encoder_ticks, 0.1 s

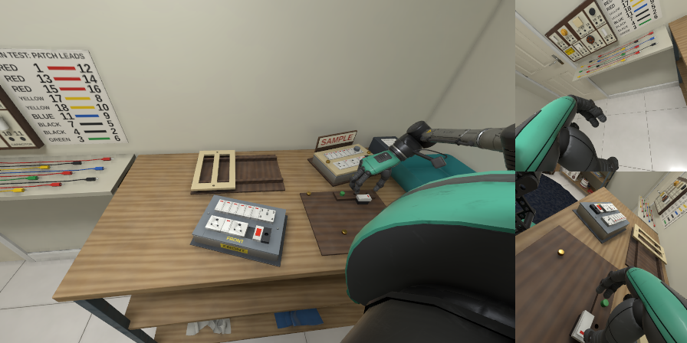R joints 21 95 -54 55 -26 78 64, 285 -646 87, -1 1 -100, 51 86 0, 56, tips 15 11 124, 24 82 126, 6 82 126, -10 40 66, -21 39 60. L joints 54 104 -31 98 102 -72 0, 423 520 378, 0 -1 -100, -100 0 0, 55, tips 15 -12 124, 24 -81 126, 6 -82 125, -10 -40 66, -21 -39 60. Torso joints 333. Base. Head -35 37. Camera 109 -51 551, 62 -46 -63, -58 -82 3
2281,3132,1429,2670,1754,2938,2771,56,15,11,124,24,82,126,6,82,126,-10,40,66,-21,39,60,2664,3236,1693,3160,3214,1231,2053,55,15,-12,124,24,-81,126,6,-82,125,-10,-40,66,-21,-39,60,333,0,0,2048,1646,2466

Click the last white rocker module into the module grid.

2274,3092,1438,2609,1744,2947,2762,56,15,12,124,24,82,126,6,82,126,-10,40,66,-21,39,60,2663,3235,1693,3160,3213,1230,2053,55,15,-11,124,24,-82,126,6,-82,125,-10,-40,66,-21,-39,60,333,0,0,2048,1646,2466
